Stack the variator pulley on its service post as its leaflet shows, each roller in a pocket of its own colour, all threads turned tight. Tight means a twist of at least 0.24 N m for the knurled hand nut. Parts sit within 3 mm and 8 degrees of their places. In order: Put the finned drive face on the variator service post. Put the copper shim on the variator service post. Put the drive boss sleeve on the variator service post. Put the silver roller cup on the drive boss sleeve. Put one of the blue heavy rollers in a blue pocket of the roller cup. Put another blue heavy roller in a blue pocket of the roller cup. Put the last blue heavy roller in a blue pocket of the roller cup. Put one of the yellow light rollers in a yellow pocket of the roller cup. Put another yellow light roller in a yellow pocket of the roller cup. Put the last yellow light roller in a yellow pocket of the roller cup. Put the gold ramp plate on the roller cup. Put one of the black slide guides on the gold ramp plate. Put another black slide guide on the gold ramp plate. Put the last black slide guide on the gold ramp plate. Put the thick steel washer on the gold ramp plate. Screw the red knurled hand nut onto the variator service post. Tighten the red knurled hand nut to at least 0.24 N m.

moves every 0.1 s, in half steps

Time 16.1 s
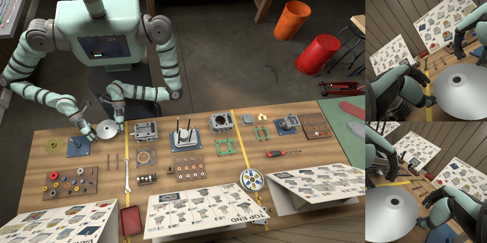C564 R401726341532594489539476411032t509516605i518561605m504560605e308685393 L428726352485594469462524590032t510484604i518439605m504440605e499704396

R471440492499512498500t507501500 L471440480498512501500
R453450486499518498500t508501500e472464507 L456450464500518500500
R441458480500524500500t508501500e470460511 L443456453498524501500t507498500e475454426
R438458480500526500500t508502500e470458514 L439456452500526503500t508497500e477438416
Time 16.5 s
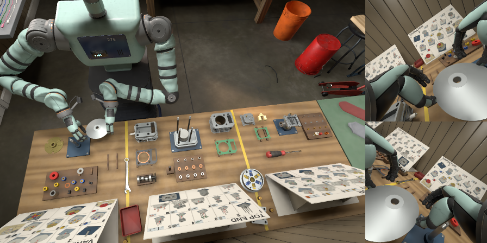C564 R391716337531594484527475407031t510517604i518561605m504560605e302677394 L419716345482594471475525594032t510484604i518439605m504440605e494699385

R440456482500526500500t509502500 L438454454501524502500e475436426
R438462480500528500500 L436462454500526503500t509497500e474436434
R437474481500528500500 L433472451500528503500e474434441
R435486480499530498500t510502500 L429484449500528503500t510498500e469438448
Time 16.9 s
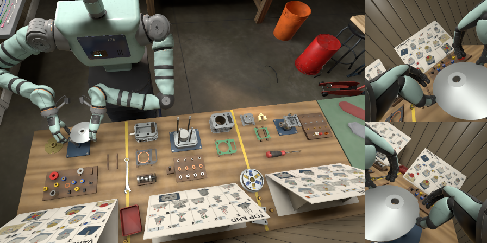C564 R376709332527594479508476403031t510517604i518561605m504560605e296667398 L405709333476594475494524597030t511482604i518439605m504440605e488685370

R435494480499530498500 L430492451500528503500t510498500e465444459
R449498484500524500500t511503500 L443494461500522503500e470458472
R469496489500516500500t511503500 L460492475500516503500t511498500e476470483
R486496496500510500500 L477494490
